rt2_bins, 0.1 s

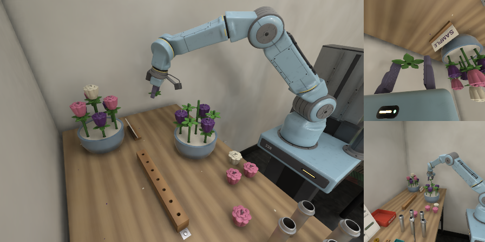R 608 -377 171, 21 -18 -96, 66 75 0, 51. Base. Camera 870 260 482, -45 -71 -54, -85 52 3

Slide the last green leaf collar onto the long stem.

0 124 143 139 128 128 131 92 128 128 128
